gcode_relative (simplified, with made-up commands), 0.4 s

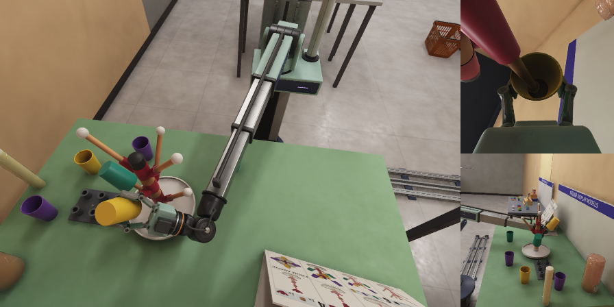R 942 -405 272, 5 -84 55, 79 -30 -53, 61. Base. Camera 1118 -115 815, -57 -6 -82, -13 99 2

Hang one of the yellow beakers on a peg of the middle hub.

G91 G1 X0.0 Y0.0 Z0.0 A-0.2 B0.5 C0.0 S78.4
